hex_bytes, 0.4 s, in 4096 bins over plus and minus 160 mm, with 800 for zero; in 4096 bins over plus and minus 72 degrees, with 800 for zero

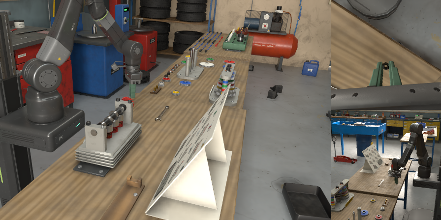R -134 527 1396, 0 100 0, -36 0 93, 12. Base. Camera 1400, 2 40 92, 100 -5 0

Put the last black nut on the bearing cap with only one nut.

9B947059B7FF7FE6E1FED800800800
